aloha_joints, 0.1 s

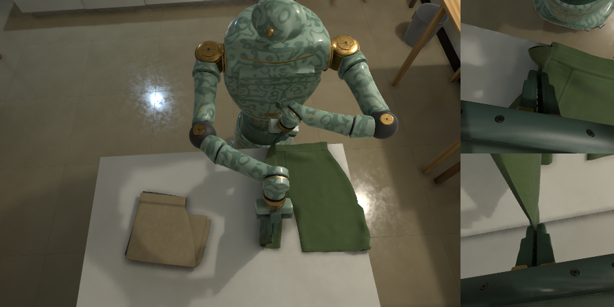R joints 95 10 -79 68 82 -97 -94, 690 -47 201, 53 -3 -85, -1 100 -4, 2. L joints 98 21 -97 132 105 -85 -44, 302 -1 130, -6 -24 -97, 0 97 -24, 4. Torso joints 258. Base. Camera 922 -146 1246, -45 -3 -89, 2 100 -4
[1.705, 0.372, -1.688, 2.298, 1.841, -1.488, -0.776, 0.03, 1.659, 0.168, -1.383, 1.186, 1.435, -1.690, -1.643, 0.02, 0.258, 0.000, 0.000, 0.000]

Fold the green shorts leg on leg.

[1.703, 0.389, -1.681, 2.314, 1.836, -1.483, -0.780, 0.00, 1.666, 0.162, -1.381, 1.184, 1.443, -1.700, -1.638, 0.00, 0.258, 0.000, 0.000, 0.000]
